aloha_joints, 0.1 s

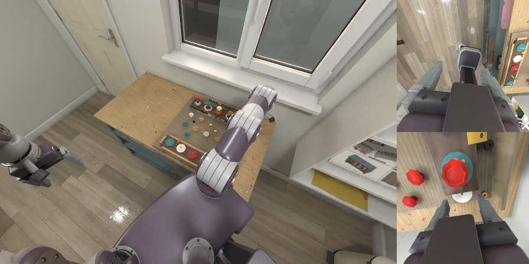R joints 78 76 4 59 1 41 -96, 176 -699 76, 1 0 -100, 31 -95 0, 69. L joints -2 13 2 109 0 55 2, 415 176 395, 0 0 -100, 0 -100 0, 94. Torso joints 805. Base. Head -43 57. Camera -8 -50 887, 40 -36 -84, -68 -73 0
[-0.030, 0.233, 0.042, 1.911, 0.001, 0.957, 0.029, 1.00, 1.353, 1.320, 0.077, 1.024, 0.015, 0.717, -1.680, 0.73, 0.805, 0.000, 0.000, 0.000, -0.745, 1.001]

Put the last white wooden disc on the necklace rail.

[-0.030, 0.233, 0.042, 1.911, 0.001, 0.957, 0.030, 1.00, 1.355, 1.375, 0.078, 0.984, 0.015, 0.703, -1.682, 0.73, 0.805, 0.000, 0.000, 0.000, -0.745, 1.000]
